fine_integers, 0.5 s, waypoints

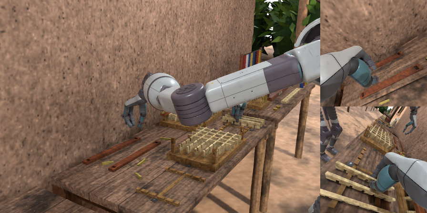R 603 -517 42, 0 0 -100, 9 100 0, 1, tips 21 42 153, 24 72 155, 9 54 92. L 849 196 173, 1 0 -100, -100 -2 -1, 22, tips 21 -37 153, 30 -79 155, 6 -79 154. Base. Camera -139 1441 754, 54 -79 -30, -83 -56 0
60307,-51668,4232,1383,31352,17,107,2139,4165,15282,2402,7230,15511,893,5394,9246,84923,19558,17264,-22334,21990,-28,2227,2139,-3655,15294,2984,-7944,15490,580,-7900,15436,0,0,0

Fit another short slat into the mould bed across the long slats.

60280,-51647,3962,1379,31342,-4,0,2231,4939,15109,2550,6230,15290,893,5394,9146,84918,19590,17290,-22336,21987,-32,2259,2148,-3666,15295,2982,-7951,15488,583,-7869,15447,11,-8,1
